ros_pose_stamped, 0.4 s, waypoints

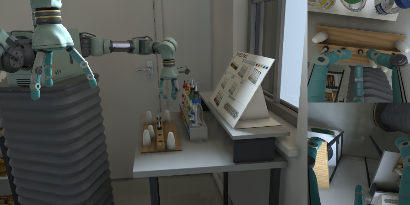R 378 -358 400, 0 0 -100, 0 100 0, 142, tips 0 -82 147, 71 41 147, -71 41 147. L 460 320 199, 0 0 -100, 84 -55 0, 33, tips 0 25 147, 21 -12 146, -20 -12 146. Base. Camera 828 -875 516, -35 90 -27, 94 34 -7
right_pose: {position: {x: 0.3782, y: -0.3579, z: 0.4001}, orientation: {x: 0.000, y: -1.000, z: -0.001, w: 0.001}}
right_gripper: {position: 0.1421}
right_thumb: {thumb_x: 0.0000, thumb_y: -0.0818, thumb_z: 0.1467}
right_index: {index_x: 0.0707, index_y: 0.0408, index_z: 0.1467}
right_middle: {middle_x: -0.0707, middle_y: 0.0408, middle_z: 0.1467}
left_pose: {position: {x: 0.4596, y: 0.3197, z: 0.1995}, orientation: {x: -0.880, y: -0.475, z: -0.003, w: 0.001}}
left_gripper: {position: 0.0327}
left_thumb: {thumb_x: 0.0000, thumb_y: 0.0251, thumb_z: 0.1467}
left_index: {index_x: 0.0210, index_y: -0.0124, index_z: 0.1457}
left_middle: {middle_x: -0.0204, middle_y: -0.0119, middle_z: 0.1457}
base: {forward: 0.0000, left: 0.0000, turn_left: 0.000}

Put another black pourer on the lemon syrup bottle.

right_pose: {position: {x: 0.3774, y: -0.3582, z: 0.4001}, orientation: {x: 0.000, y: -1.000, z: -0.001, w: 0.001}}
left_pose: {position: {x: 0.4036, y: 0.2849, z: 0.1204}, orientation: {x: -0.880, y: -0.475, z: 0.000, w: 0.000}}
left_gripper: {position: 0.0352}
left_thumb: {thumb_x: 0.0000, thumb_y: 0.0256, thumb_z: 0.1462}
left_index: {index_x: 0.0222, index_y: -0.0132, index_z: 0.1467}
left_middle: {middle_x: -0.0220, middle_y: -0.0132, middle_z: 0.1462}
base: {forward: 0.0000, left: -0.0001, turn_left: 0.000}
